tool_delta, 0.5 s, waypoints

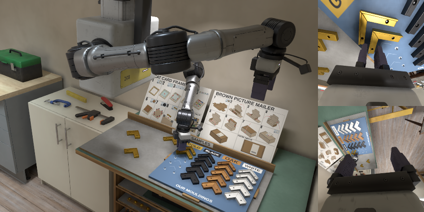R 338 313 816, 0 100 0, -53 0 -85, 94. L 175 838 1280, 1 100 0, 23 0 -97, 21. Base. Camera 902, 3 43 90, 100 -7 0

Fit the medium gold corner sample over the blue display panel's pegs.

R500500500 L474367495501499499511
